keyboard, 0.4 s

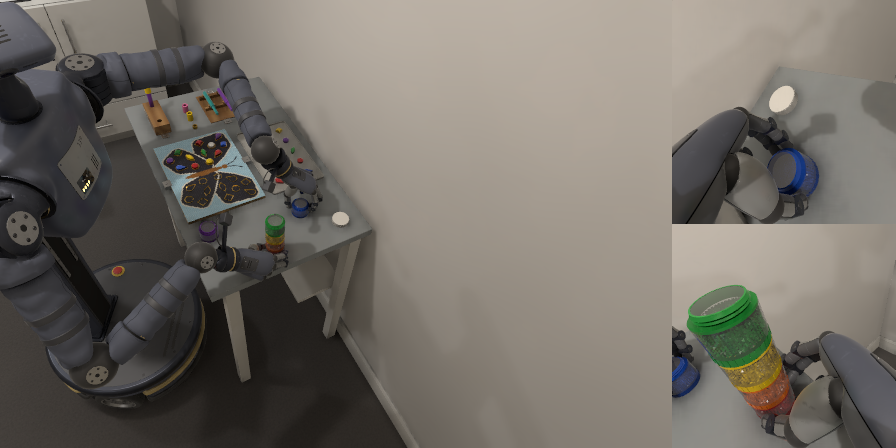R -56 1000 652, 30 65 70, 92 0 -39, 40, tips 16 17 124, 24 73 125, 7 71 125, -10 43 56, -22 42 51. L 11 992 811, 0 100 0, -100 0 1, 47, tips 15 -12 125, 24 -73 126, 6 -74 126, -10 -40 66, -22 -39 60. Base. Camera 1021, 9 79 60, 99 -11 0

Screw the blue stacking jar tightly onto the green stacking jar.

R> x15 L> r15 q1 x19 thumb 3 -43 -13 index -2 17 -5 middle -1 22 -7 ring 0 -1 -2 little 1 0 -2
